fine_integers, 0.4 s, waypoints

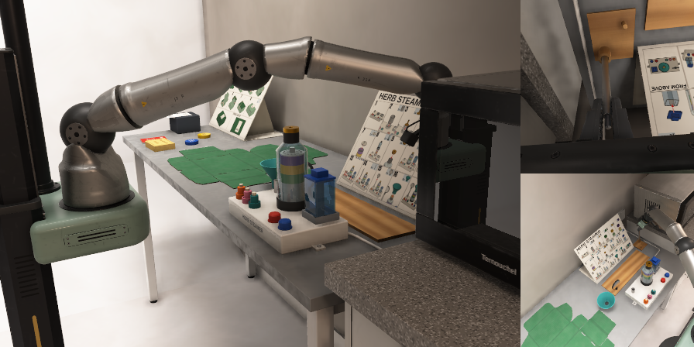R 733 -396 149, 41 -1 -91, 2 100 0, 11. Base. Camera -117 -1217 491, 40 87 -28, 90 -43 -4
73333,-39608,14874,313,27231,-66,1064,0,0,0

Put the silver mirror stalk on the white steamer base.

73115,-39244,17886,318,27233,-62,0,0,-3,0
